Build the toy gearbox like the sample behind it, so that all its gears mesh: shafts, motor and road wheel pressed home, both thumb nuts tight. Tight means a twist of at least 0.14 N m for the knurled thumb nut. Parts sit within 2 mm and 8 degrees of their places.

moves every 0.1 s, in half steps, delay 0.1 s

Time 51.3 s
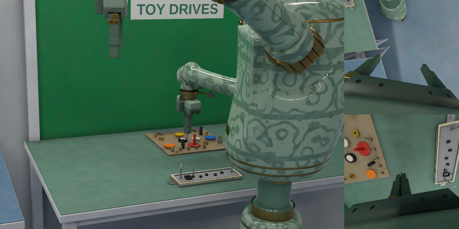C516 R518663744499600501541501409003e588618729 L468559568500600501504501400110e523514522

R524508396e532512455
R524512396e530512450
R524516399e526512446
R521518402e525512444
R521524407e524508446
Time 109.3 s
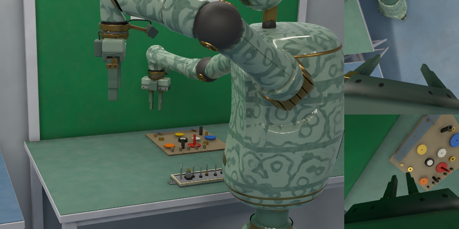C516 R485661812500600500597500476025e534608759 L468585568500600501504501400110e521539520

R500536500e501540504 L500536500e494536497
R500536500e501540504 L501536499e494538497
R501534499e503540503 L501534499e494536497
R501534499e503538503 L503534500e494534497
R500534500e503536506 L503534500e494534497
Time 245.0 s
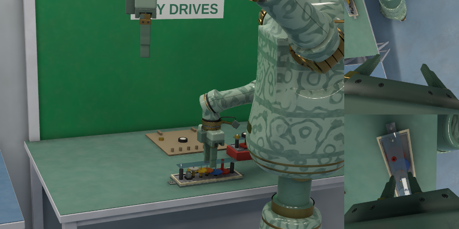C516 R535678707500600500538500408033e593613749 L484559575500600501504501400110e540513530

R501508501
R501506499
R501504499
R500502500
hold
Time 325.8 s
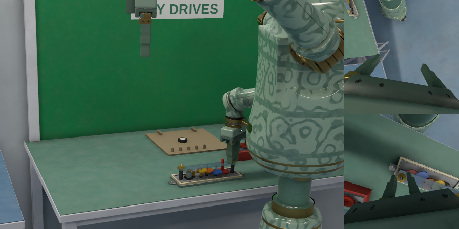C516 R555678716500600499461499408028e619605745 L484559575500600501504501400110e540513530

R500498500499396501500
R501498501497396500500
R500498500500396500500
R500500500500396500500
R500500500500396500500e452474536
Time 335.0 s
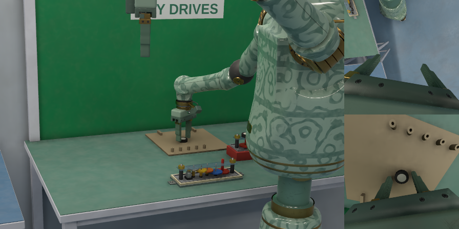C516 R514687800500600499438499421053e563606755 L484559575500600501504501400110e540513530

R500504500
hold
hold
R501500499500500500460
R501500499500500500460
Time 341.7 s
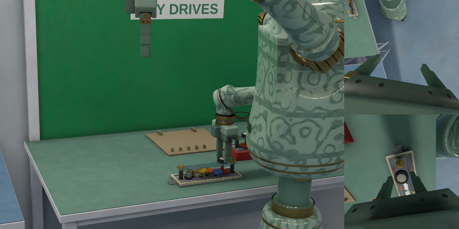C516 R546672714500600499537499407050e614611742 L484559575500600501504501400110e540513530

R470416511e465496527
R450412522e437496541
R436420528
R439440526
R454460521
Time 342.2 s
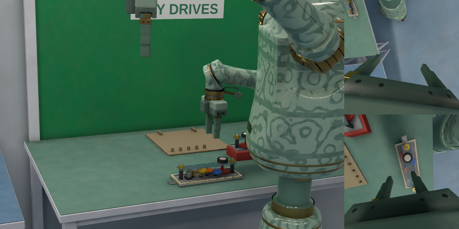C516 R534652719500600499537499407050e597608753 L484559575500600501504501400110e540513530

R471478513
R486488505501500501500
hold
hold
R500500500
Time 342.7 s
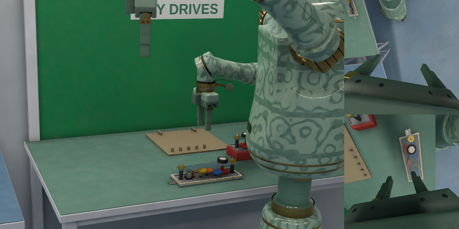C516 R529649721500600499537499407050e592606756 L484559575500600501504501400110e540513530

hold
hold
hold
hold
hold
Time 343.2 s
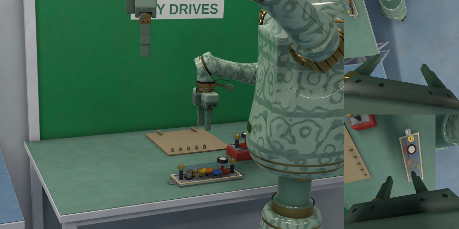C516 R529649721500600499537499407050e592606756 L484559575500600501504501400110e540513530

hold
hold
hold
hold
hold
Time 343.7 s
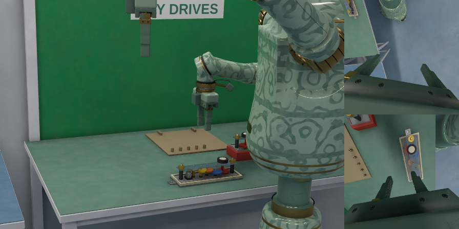C516 R529649721500600499537499407050e592606756 L484559575500600501504501400110e540513530

done
